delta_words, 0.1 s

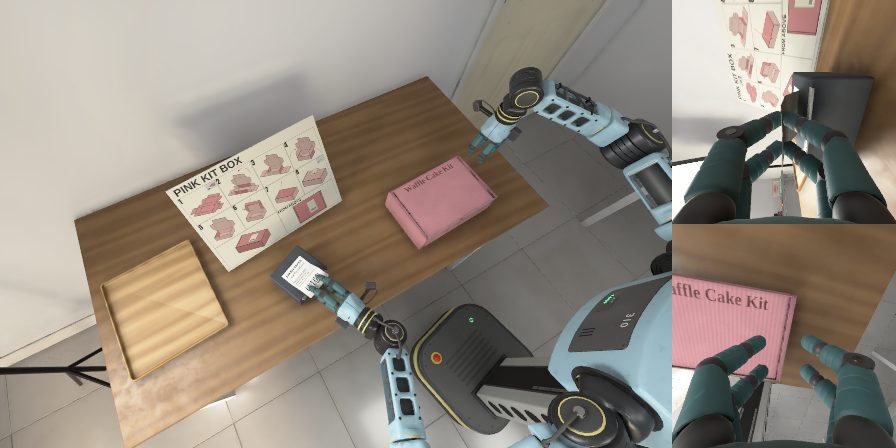R 437 716 565, 0 100 0, 75 0 66, 36, tips 19 -26 131, 19 26 131, -19 26 131, -19 -26 131. L -35 795 187, -79 10 60, 8 99 -6, 0, tips 19 5 130, 19 -7 131, -19 -6 130, -19 6 130. Base. Camera 898, 1 91 42, 100 -1 0

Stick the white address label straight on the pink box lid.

R right 0 tipaway 0t500500500i500500500m500500500r500500500 L left 4 up 21 away 3 tipaway 0t500492496i500513494m500511495r500490495 B500500500
